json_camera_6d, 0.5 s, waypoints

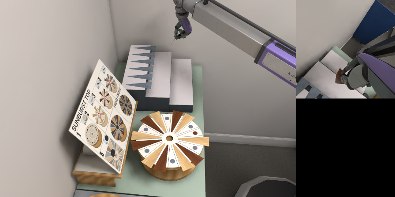R 155 -336 1487, -50 52 69, 86 38 34, 0, tips 15 43 121, 23 57 122, 4 50 123, -8 28 65, -17 31 56. Base. Camera 1109, -4 -72 -69
{"arm": {"position": [0.155, -0.336, 1.487], "rotation": [0.086, -0.764, 0.639, 0.862, 0.378, 0.337], "gripper": 0.000, "thumb": [0.015, 0.043, 0.121], "index": [0.023, 0.057, 0.122], "middle": [0.004, 0.050, 0.123], "ring": [-0.008, 0.028, 0.065], "little": [-0.017, 0.031, 0.056]}, "base": [0.000, 0.000, 0.000]}

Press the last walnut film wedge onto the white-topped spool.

{"arm": {"position": [0.153, -0.330, 1.484], "rotation": [0.077, -0.764, 0.640, 0.862, 0.374, 0.342], "gripper": 0.000, "thumb": [0.013, 0.054, 0.117], "index": [0.022, 0.052, 0.121], "middle": [0.005, 0.040, 0.117], "ring": [-0.008, 0.028, 0.064], "little": [-0.017, 0.031, 0.057]}, "base": [0.000, 0.000, 0.000]}
